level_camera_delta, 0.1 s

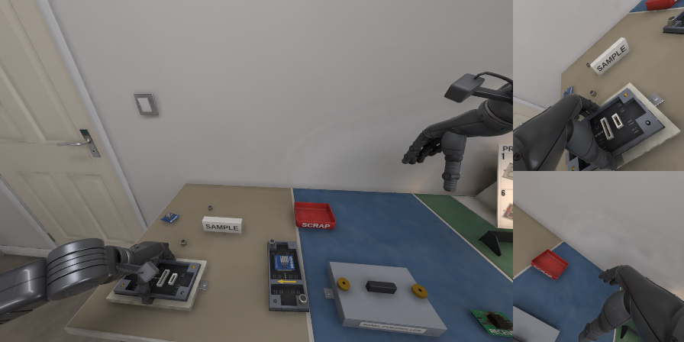R 369 188 335, 0 100 0, 10 0 100, 96, tips 15 -12 123, 21 106 124, 4 106 125, -13 107 122, -28 104 102. L -269 467 279, 0 100 0, -11 0 -99, 92, tips 15 8 124, 21 -100 126, 4 -99 126, -12 -99 121, -28 -97 106. Base. Camera 498, -1 48 88, 100 1 0

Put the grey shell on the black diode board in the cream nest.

R500500500 L500499500499500499502t500500500i500498500m500498500r500497500l500499500 B500500500
